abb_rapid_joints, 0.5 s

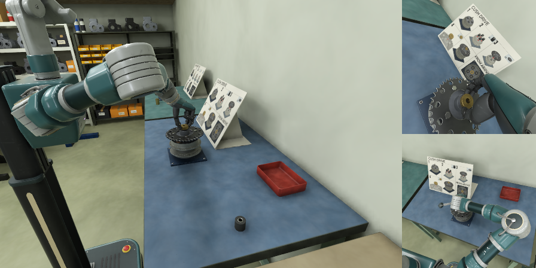R joints 115 37 -113 121 -111 56 -112, 494 -2 148, 0 0 -100, 91 42 0, 29, tips 13 25 124, 24 68 125, 7 70 125, -10 43 56, -22 42 51. Torso joints 671. Base. Camera 310 -816 480, 28 87 -41, 95 -32 -3
MoveAbsJ [115.4,37.0,-112.6,120.8,-111.3,55.8,-111.5], vmax, fine, tool0;
g_MoveTo 28.7;
Set_thumb [13.4,25.2,124.1];
Set_index [23.9,68.1,125.2];
Set_middle [6.7,69.6,124.6];
Set_ring [-9.7,43.1,55.8];
Set_little [-22.1,42.1,51.1];
Set_torso [671.1];
Set_base [0.0,0.0,0.0];

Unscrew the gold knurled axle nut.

MoveAbsJ [113.2,41.7,-112.4,114.5,-88.7,41.1,-161.2], vmax, fine, tool0;
g_MoveTo 32.6;
Set_thumb [13.6,23.8,124.2];
Set_index [23.8,69.8,125.2];
Set_middle [6.8,72.4,124.8];
Set_ring [-9.8,43.2,55.4];
Set_little [-21.8,42.2,51.2];
Set_base [0.0,-0.1,0.0];
